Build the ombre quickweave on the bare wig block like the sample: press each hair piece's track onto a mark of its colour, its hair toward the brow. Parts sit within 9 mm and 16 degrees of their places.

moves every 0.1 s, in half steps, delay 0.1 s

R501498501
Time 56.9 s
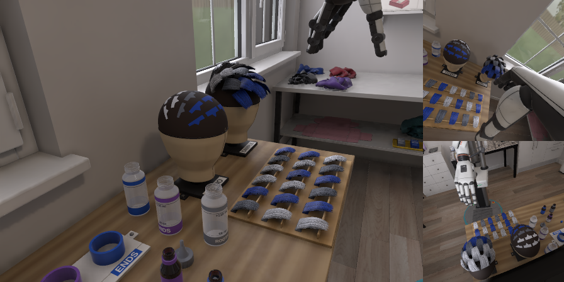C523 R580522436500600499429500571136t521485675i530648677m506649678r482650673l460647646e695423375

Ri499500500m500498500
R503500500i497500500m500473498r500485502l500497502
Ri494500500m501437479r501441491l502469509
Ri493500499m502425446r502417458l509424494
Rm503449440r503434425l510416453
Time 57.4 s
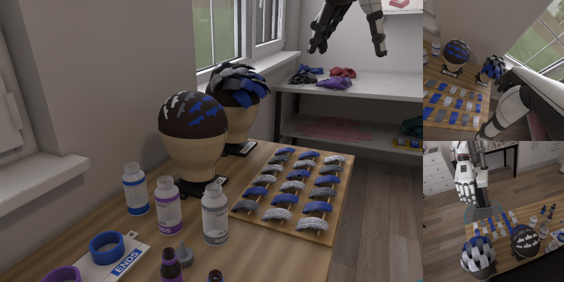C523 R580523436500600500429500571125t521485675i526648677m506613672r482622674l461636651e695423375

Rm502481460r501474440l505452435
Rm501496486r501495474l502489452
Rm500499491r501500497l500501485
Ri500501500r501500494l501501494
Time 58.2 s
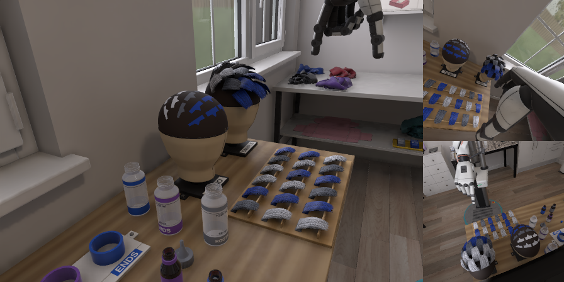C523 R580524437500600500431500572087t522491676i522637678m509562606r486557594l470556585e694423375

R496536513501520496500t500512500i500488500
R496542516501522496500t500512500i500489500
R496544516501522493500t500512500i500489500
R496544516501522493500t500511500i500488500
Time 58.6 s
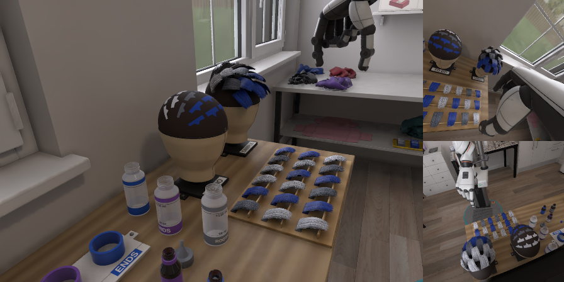C523 R579532440504600499442503582062t522508677i522621678m509562606r486557594l470556585e686422379

R496546516503524494500t500510500i500488500
R497548514503524494500t500510500i500488500
R496546516501524496500t500510500i500494500
R496546516501524496500t500510500i500495500
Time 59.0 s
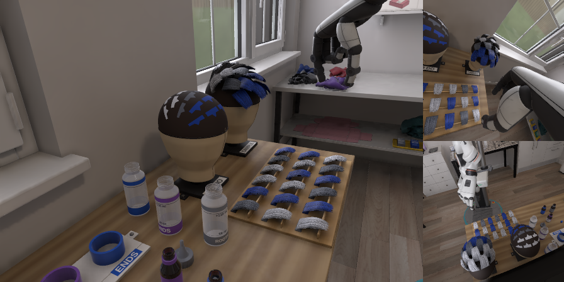C523 R578541442508600499456504590043t522520677i522608678m509562605r486557594l470556585e674423384

R496546516503522494500t500499500i500498500
R496546516501522493500t500502500i500492499m500500499r500500498l500500498
R496546516501524493500t500502500i499497500m500500501r500500499l500500499
R496546516503524494500t500505500i499499500m500500501
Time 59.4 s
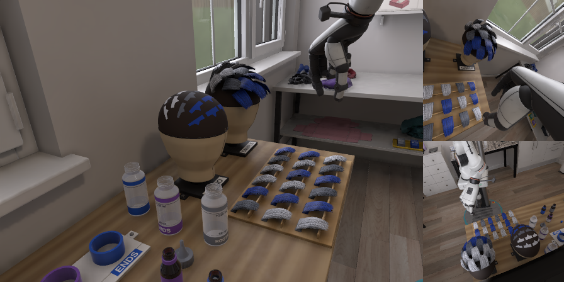C523 R577553446513599498475505597033t522527677i522601678m509562605r486557594l470556584e661426388

R496546516501522496500t500502500i499500500r500500501
R499546516500524494500t500506499i500494499m500500498r500500499l501500499
R499546516501524493500t500502500i499500500m500501500r500500501l500500501
R496546516503522494500i500502500
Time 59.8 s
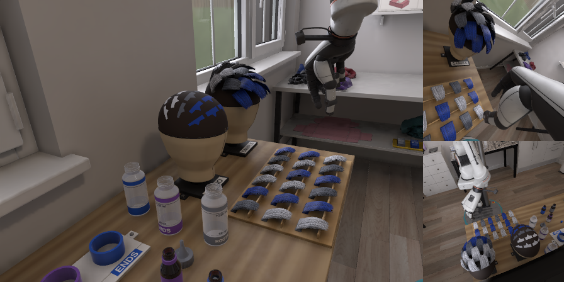C523 R576564450517598495494506600026t522532676i522598678m509561605r486557593l470556584e648432393

R496546516501522496500r500500501l500500501
R497546517501524496500
R497546517503524494500
R496546516501524493500
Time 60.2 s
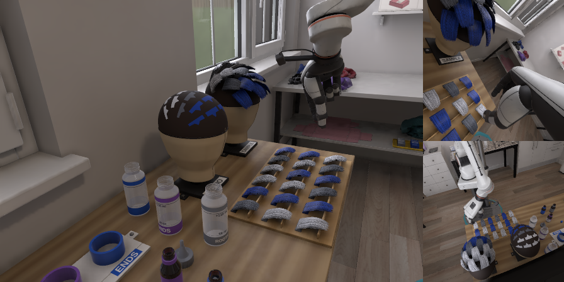C523 R575574453520598493512505599027t522533677i522600678m509562605r486557594l469556585e636440398

R496546516500522494500
R499546516501522496500
R500544517501524496500
R497544517501524496500
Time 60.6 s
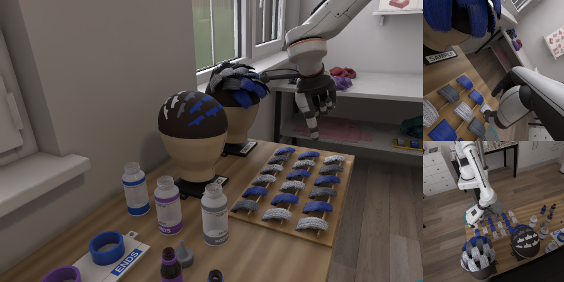C523 R574585456524597490530503595027t521533677i522600678m509562605r486557594l469556585e625450403

R497540514501520496500
R497534511501516496500
R500520508500510497500
R501512504500506500500
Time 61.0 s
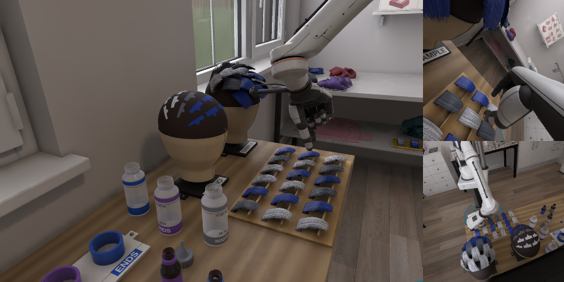C523 R573594459526596486545501589027t521533677i522600678m509562605r486557594l469556585e617461407

R503504503
hold
R503498500500500500500
hold
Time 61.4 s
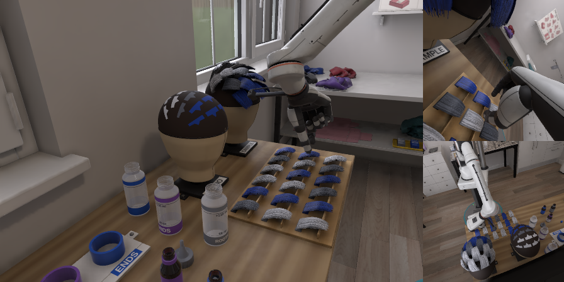C523 R573596460526596486548500588027t521533677i522600678m509562605r486557594l469556585e616463408

hold
hold
hold
R503496500
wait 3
R507514510
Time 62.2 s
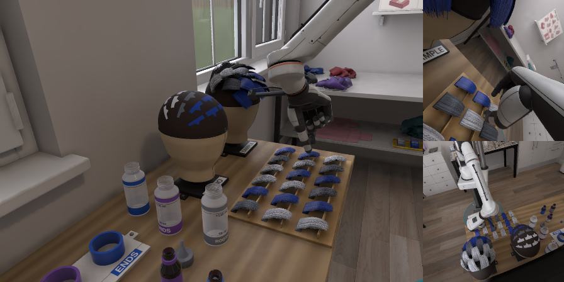C523 R573595460526596486548500588027t521533677i522600678m509562605r486557594l469556585e617463408

R513530518
R511536514
R503532506t500504500i500498500
R501522501t500506500i500492500
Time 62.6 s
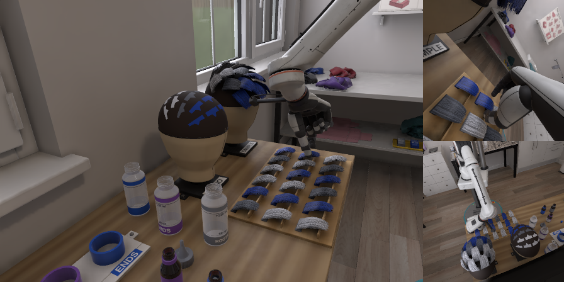C523 R574602463526596485548501588027t522533677i522600678m509562605r486557594l469556585e615466410

R503510500i500490500
Rt500505500i500495500
Rt500502499
Rt500507498i500494498m500499497r500501497l501500498
R503496500t500512497i501488497m500499495r500500496l501501496
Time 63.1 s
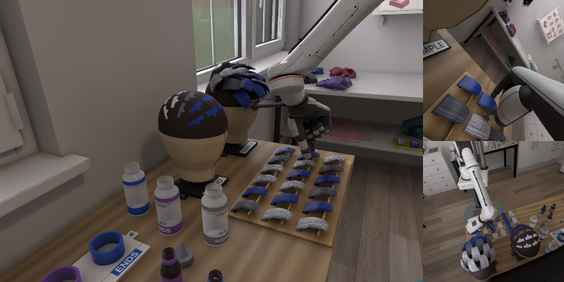C523 R574604463526596486548500588019t522538677i522594679m509562605r486557594l469556585e614468411

R503474497500500503500t501513497i502487496r500500496
R500450494499498507500t501514497i502487497m500500495r500500496l501501496
R491432486496492518500m500500495r500500496l501501497
R486430477492488528500m500500496r500501496l500501497
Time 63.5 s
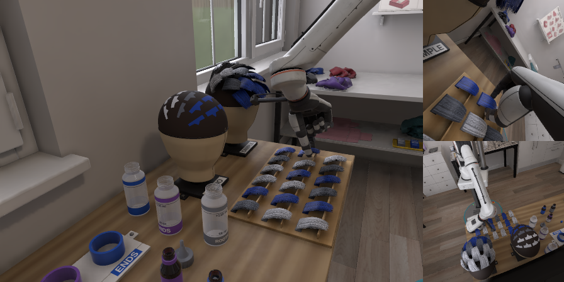C523 R574599462523596486547502588017t521539676i522592678m509562600r486557589l470557580e617464410

R479428476489488531500m500500496r500501496l500500497
R474432480487488533500m500500496r500501496l500501497
R466434483489486534500m500500496r499501496l500501497
R465438485489486534500m500501496r499501497l500501497
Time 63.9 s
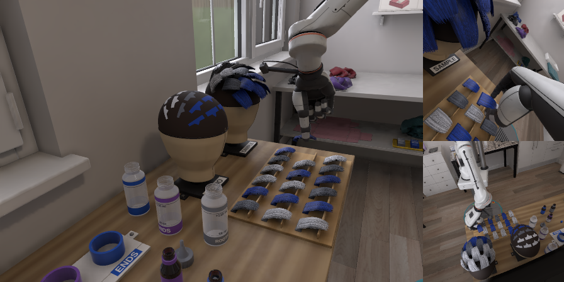C523 R568584457503598480536518591017t521539676i522593678m509562594r486558584l470558576e630447405

R459440487489486534500
R458444489487486533500m500502498r500502498l500501498
R452448489487486533500
R449450489489486534500
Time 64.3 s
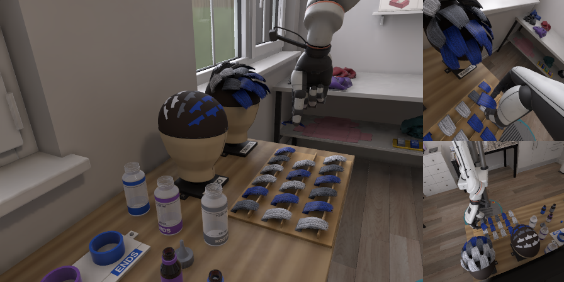C523 R557572453482594471520533592017t521539676i522593678m509563590r486559580l469559573e641438402

R448456490489488534500
R445460490489488534500
R446466492489488531500
R450474493492490528500
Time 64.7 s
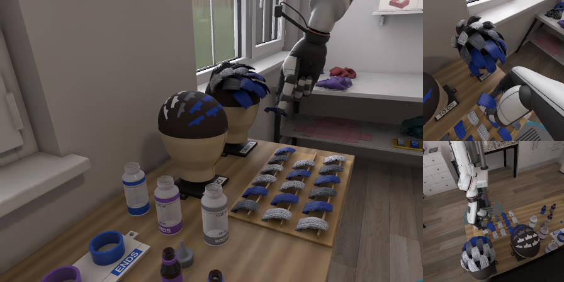C523 R544562450463584461502543590018t521539676i522593678m509564589r486560580l469560572e646435402

R455482494492490525500
R459488493492492523500
R462492493493492521500
R465496493494492520500
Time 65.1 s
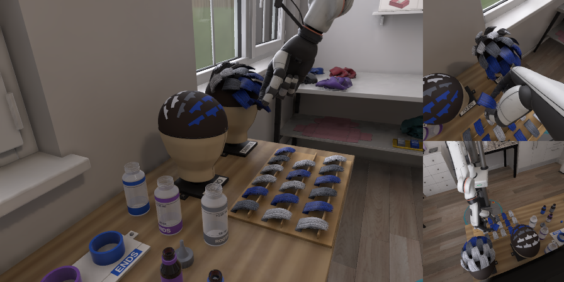C523 R534557448453575453488547588018t521539676i522593678m509564589r486560580l469560572e645436404

R466500494496494518500
R466504494494494517500
R467508493494494517500
R467510493494494517500
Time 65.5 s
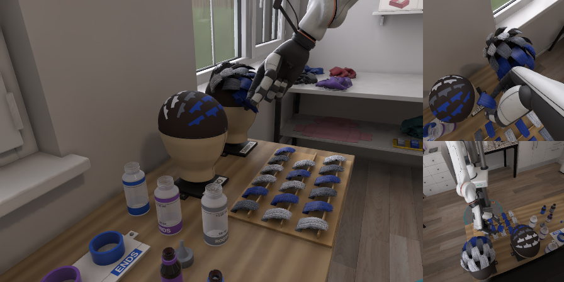C523 R525557446446566447476548584018t521539676i522593678m509564589r486560580l469560572e642439407

R472512492494496514500
R475512492496496513500
R482508493497498508500
R490506493
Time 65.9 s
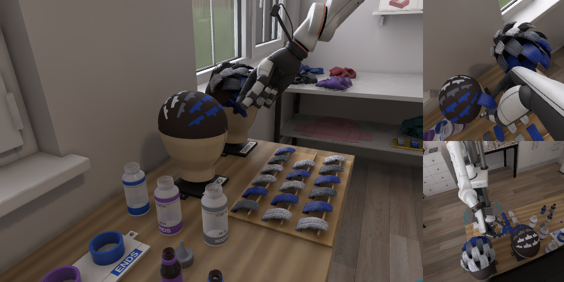C523 R518559444442558443468548582018t521539676i522593678m509564589r486560580l469560572e637443410

hold
hold
hold
hold
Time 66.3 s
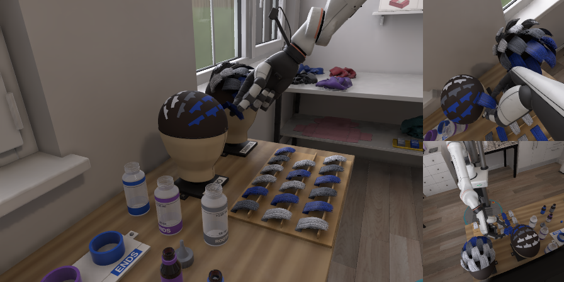C523 R516560443441557443467548581018t521539676i522593678m509564589r486560580l469560572e636444410

hold
R490500499
R480502500499502499500
R483502500
R492500500
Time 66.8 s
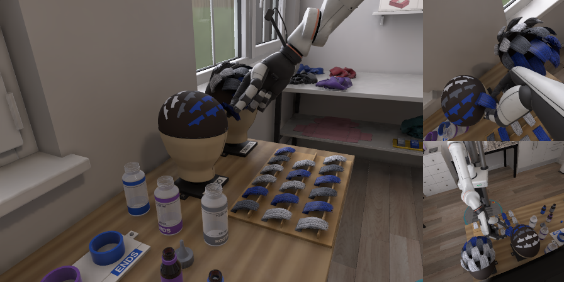C523 R513561443441557443469549582018t521539676i522593678m509564589r486560580l469560572e635445411

R496500499
R497500497
R496502496
R496502496
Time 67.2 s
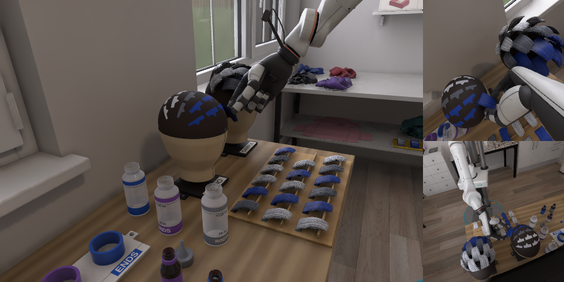C523 R512561443441558444469548582018t521539676i522593678m509564589r486560580l469560572e634446410

Rt503513497r499501499
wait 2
R499500499t502507499i501493499
R500500500t499500500i500499500r501500500
R503498500t500499500i500501500
R506496503t500498500i500501500
R520490511499498499500t500498500i500502500r499500500
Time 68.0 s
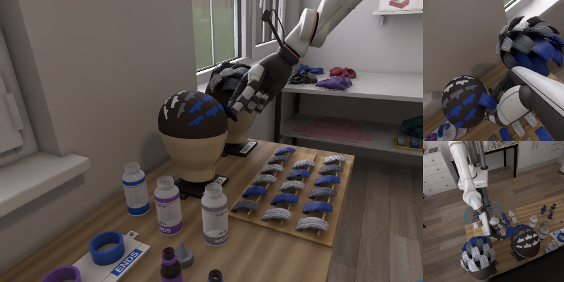C523 R512561443441558444469548582019t521538676i521594678m509564589r486561579l469560572e634446410

R534480520500500497500
R538472521500502494500
R533470515501502490500t500499500i500502500m500499505r500499502l501498503
R528470511504502487500t501497500i500503500m500499508r500499505l500499505
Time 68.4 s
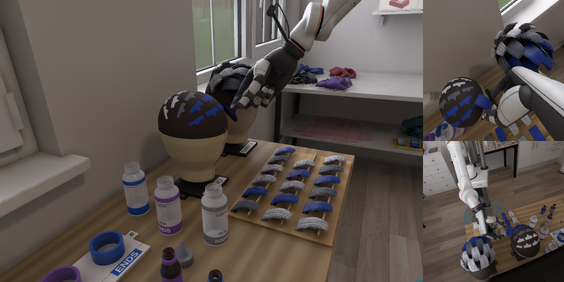C523 R516559445441559444471549582022t520536676i521596678m509564589r486561579l469560572e637443410

R530470510504504484500m500499506r501496507l500499506
R533472507504506484500m500497507r500498509l500499505
R535470507506506483500m500498506r500500506l500500504
R544472504506506483500m500499505r500501505l502497505
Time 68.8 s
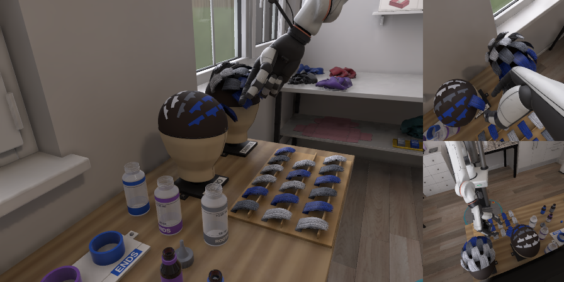C523 R523552449446566449479549585025t521533676i521599678m509562598r486557588l469558579e642438407

R552474501506506480500m500500503r500500503l502498504
R561482496507508476500m499501503l501498503
R568490489510510473500r500500501
R572506476510510470500m500501502r500500501l500500501
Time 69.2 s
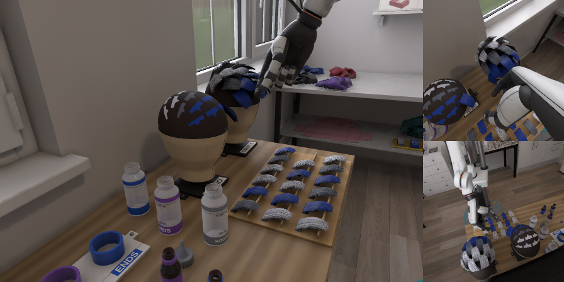C523 R535548449453576455491547588025t521533676i521600678m509560603r486557593l470555584e649433402

R572520467508510469500
R571534460510512467500m500501501
R564542456511512466500
R558552450510512465500
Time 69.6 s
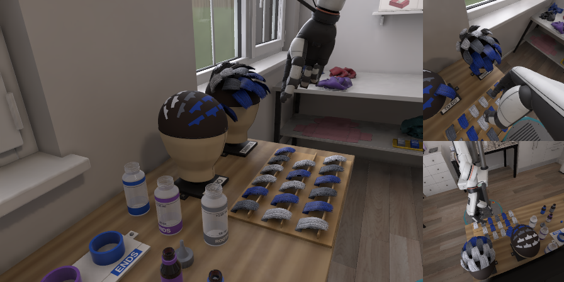C523 R549551445465586463506542591026t521533676i522600678m509561605r486557594l470555585e653430396

R552558450510512465500
R545564452510512465500
R542568452510512465500
R537572452511512466500
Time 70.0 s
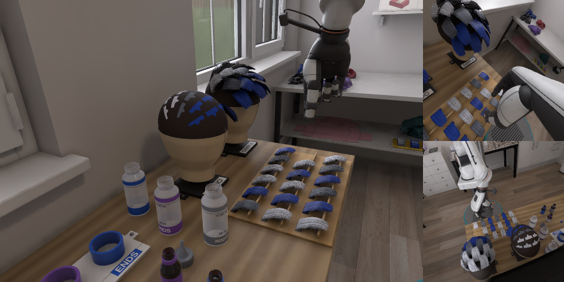C523 R563565434487596474527529592026t521533676i522600678m509562605r486557594l470555585e646433393

R534574455510512467500
R528580458508512466500
R523580463510512467500
R514574472508510472500
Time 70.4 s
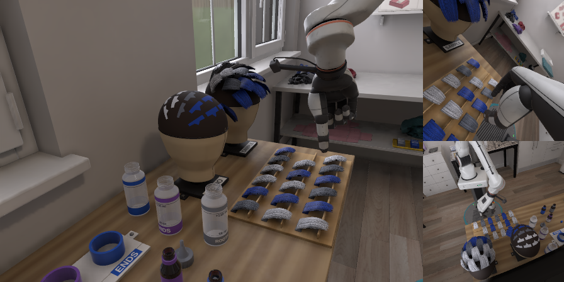C523 R570579426507598481539515591026t521533676i522600678m509562605r486557594l470555585e630442390

R507558484506508480500
R504538493503506486500
R503516497
R503502500
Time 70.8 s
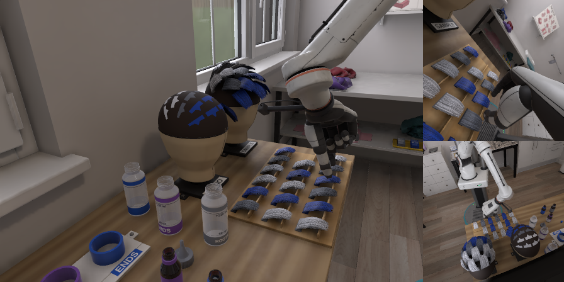C523 R574595421526596486548500588026t521533676i522600678m509562605r486557594l470555585e616456389

hold
hold
hold
hold
R507514510
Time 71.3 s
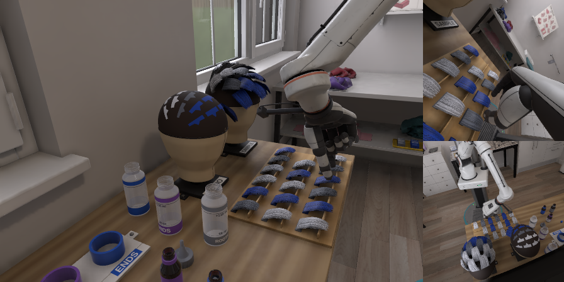C523 R574595421526596486548500588026t521533676i522600678m509562605r486557594l470555585e616456389

R510530518
R510538516
R504534507t500502500i500496499
R504522501t500505500i500494499
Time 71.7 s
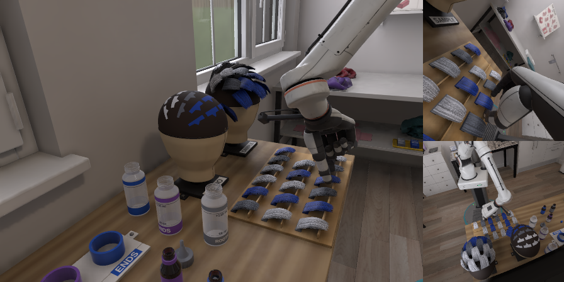C523 R575601424526595485548501588026t521533676i522600678m509562605r486557594l470555585e614460391

R503510500i500495500
Rt500504500i500496500
Rt500504500i500496500
Rt500501500i500498500
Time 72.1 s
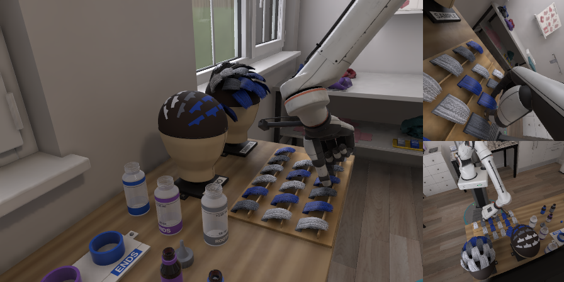C523 R575605424526596485548500588018t521538677i522595678m509562605r486557594l470555585e613462391

R503494500t500506498i500493498m500500498r500500497l500500498
R503472500500500503500t501511497i501488497m500499495r500500496l501500496
R500444500501500507500t501512497i502487497r500500496l501501496
R492420500504498518500t501513497i502487497m500500495r500500496l501501496
R480408500506494528500m500500495r500500496l501501496
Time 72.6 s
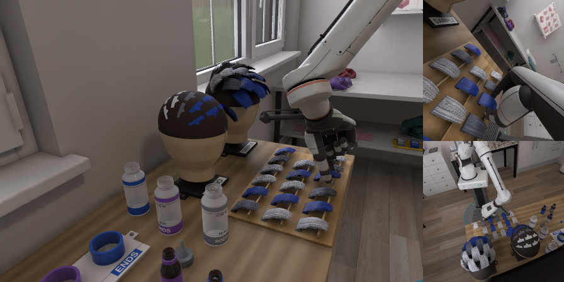C523 R575601424524596486548501588017t522539676i522593678m509561602r486557591l470556582e616457391

R463406500504494533500m500500496r500500496
R449410500506494534500m500500496r499501496l500501497
R439418502506494534500m500500496r499501496l500501497
R435426503506494534500m500500496r500501496l500501497
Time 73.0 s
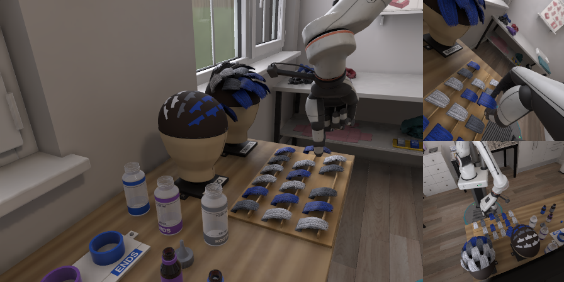C523 R565579424500600490543509590016t521539676i522593678m509561595r486558585l470557577e631441387

R428430504506494537500m500501496r500501497l500501497
R422434504506494537500
R421442503506494537500m500502498r499502498l500501499
R417446504506494537500
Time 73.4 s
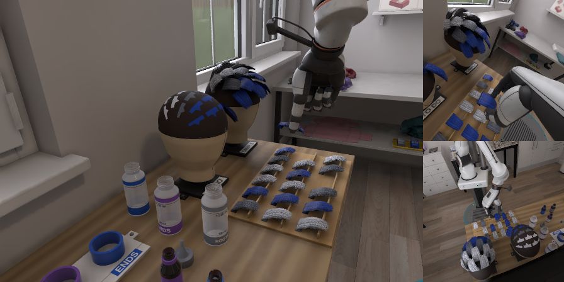C523 R548564425474596494535515592017t521539676i522593678m509562590r486559581l469559573e640435386

R415454506506494537500
R412464506506494537500
R419484504506494531500
R432500503504496524500
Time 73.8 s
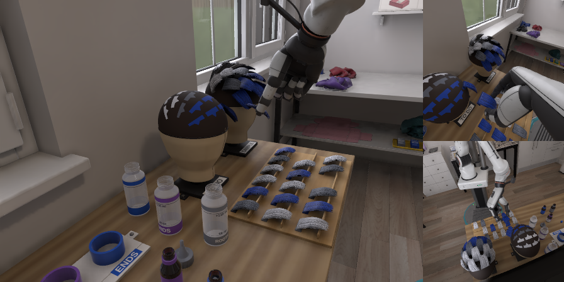C523 R530554426453588495527520594017t521539676i522593678m509564589r485560580l469559572e640435385

R460506503501498516500
R484504501
hold
R503502500
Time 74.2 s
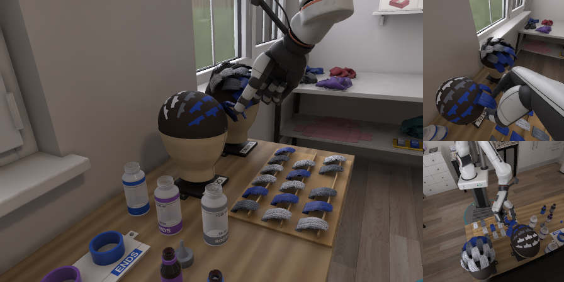C523 R516554426440580496522521595017t521539676i522593678m509564589r485560580l469559572e636438386

hold
hold
R503498500501500501500
hold
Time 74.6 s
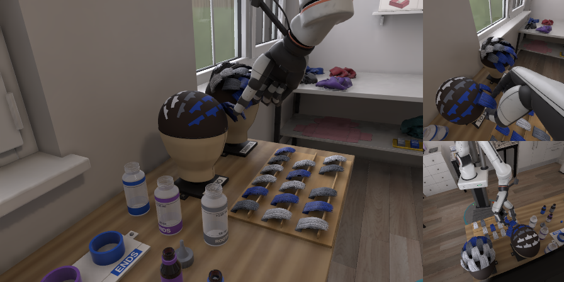C523 R516554426440580496522521595017t521539676i522593678m509564589r485560580l469559572e635438386

hold
hold
R496496504499500496500
R489494506499498493500
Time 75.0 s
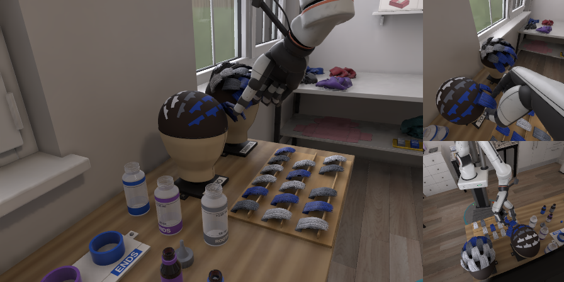C523 R516554426440580496522521595017t521539676i522593678m509564589r485560580l469559572e635438385

R489496506
R496500501
R497502500
R497502500
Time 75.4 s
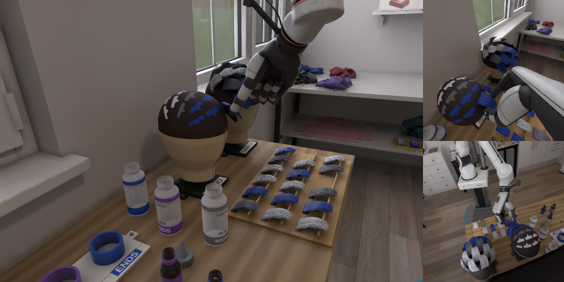C523 R514554427443582495522521595017t521539676i522593678m509564589r485560580l469559572e633440386

R497502500
R497500500
hold
hold
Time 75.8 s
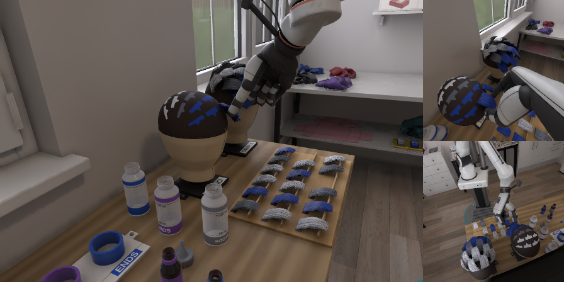C523 R513555427443582495522521595017t521539676i522593678m509564589r485560580l469559572e632440386

hold
Rt501506499i501494499
R500498500t500499500i500499500
R501498501i500501500
R506494500t500499500i500501500
R527480496500500497500t500499500i500501500
R552472490500502494500i500501500
R568496474501506487500i500501500m500499502r500499502l500499502
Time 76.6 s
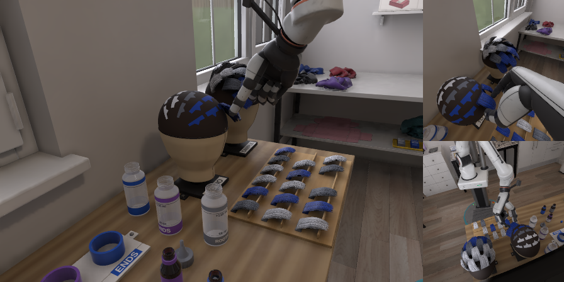C523 R515554427443582495522521595020t521537676i522595678m509564589r485560580l469559572e634439386

R571532457501510479500t500498500i500503500m500499508r501496504l500500504
R559564446503512475500t501497500i500504500m500499508r500498508l500499505
R545580446501512473500m500500507l501497507
R537590446500512475500r500500504l501497506
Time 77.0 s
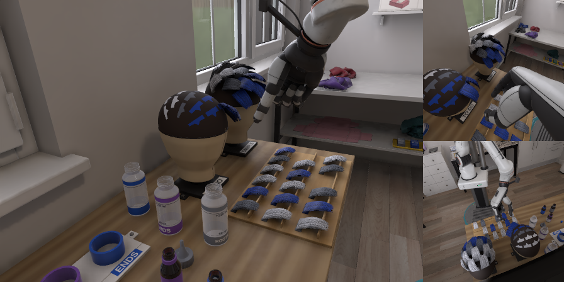C523 R530559419454589500530516594023t521535676i522598678m509562596r486557585l469559576e636437382

R532592448500512475500m500500503r500500503l501498504
R528594449501512473500m500500503r500500503l501500503
R524594450501512476500m499500503r500500503
R520586455501510479500m499500503r500500503
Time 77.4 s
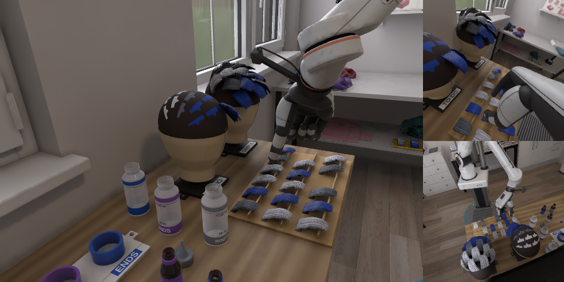C523 R537577409470595504540509591025t522534676i522600678m509562600r486557590l469555582e623448376

R515568465500508483500m500500503l500500501
R510542479497504489500m500500503
R504518490497502494500
R501500499
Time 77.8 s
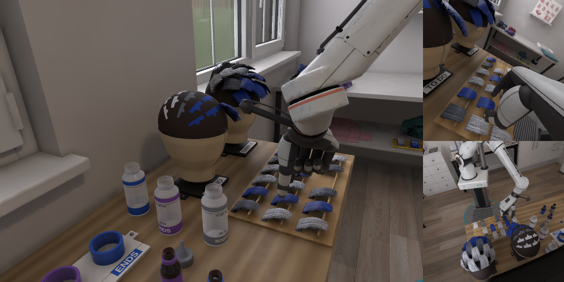C523 R542595400486599507548500588025t522534676i522600678m509562604r486557593l469556585e613460372

R503498500
hold
hold
hold
R507514510501500501500
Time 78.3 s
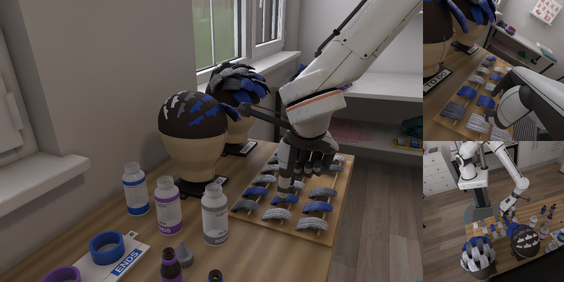C523 R541596400487599507548501588025t522534676i522600678m509562605r486557593l469556585e613460372

R513530518
R511538514
R506534506t500501501i500497500
R501520501t500507501i500495500
